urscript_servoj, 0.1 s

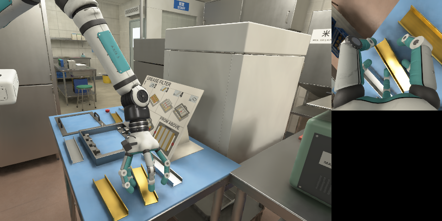R joints 41 52 97 -58 29 -67, 446 -470 33, -10 -46 -88, 19 86 -47, 84, tips 0 -50 147, 48 -16 147, 30 41 146, -29 40 147, -48 -16 147. Torso joints 782. Base. Camera 221 -859 408, 56 77 -32, 82 -58 4
servoj([0.7133, 0.9088, 1.7002, -1.0177, 0.5023, -1.1688])
rq_move(119)
set_thumb([0.000, -0.050, 0.147])
set_index([0.048, -0.016, 0.147])
set_middle([0.030, 0.041, 0.146])
set_ring([-0.029, 0.040, 0.147])
set_little([-0.048, -0.016, 0.147])
set_torso([0.782])
set_base([0.000, 0.000, 0.0000])

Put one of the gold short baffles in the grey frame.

servoj([0.7090, 0.9066, 1.7070, -1.0303, 0.5024, -1.1512])
rq_move(133)
set_thumb([0.000, -0.044, 0.146])
set_index([0.043, -0.014, 0.146])
set_middle([0.027, 0.037, 0.146])
set_ring([-0.026, 0.036, 0.147])
set_little([-0.043, -0.014, 0.146])
set_base([0.000, 0.000, 0.0002])
